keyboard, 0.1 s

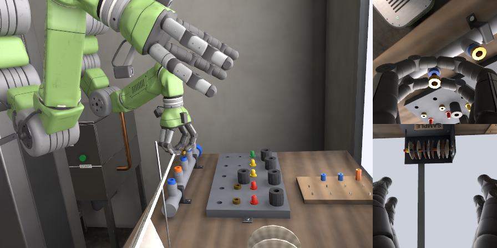R 43 41 433, 80 57 -17, 20 0 98, 126, tips 18 -74 147, 18 74 147, -18 74 147, -18 -74 147. L -57 334 899, 0 100 0, 72 0 69, 0, tips 18 9 130, 18 -4 130, -18 -16 130, -18 16 130. Base. Camera 409, -3 26 97, 99 10 0

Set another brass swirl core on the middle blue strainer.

L> f2
